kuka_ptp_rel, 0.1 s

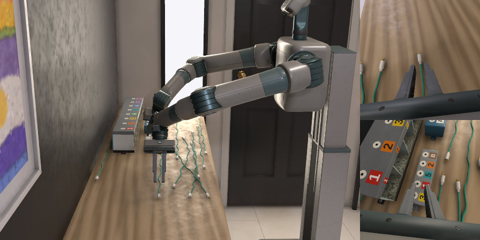R joints 79 22 -103 81 55 -94 -29, 714 -241 89, 23 -52 -82, -97 -12 -19, 22. L joints 79 18 -111 76 67 -98 -27, 660 259 58, 0 63 -78, 100 -1 0, 22. Torso joints 788. Base. Camera 607 1964 827, -2 -96 -29, -100 2 1

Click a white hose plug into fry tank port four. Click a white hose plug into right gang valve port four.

R: PTP_REL {A1 -0.78, A2 -0.73, A3 -0.05, A4 -1.25, A5 1.32, A6 -1.96, A7 0.12}
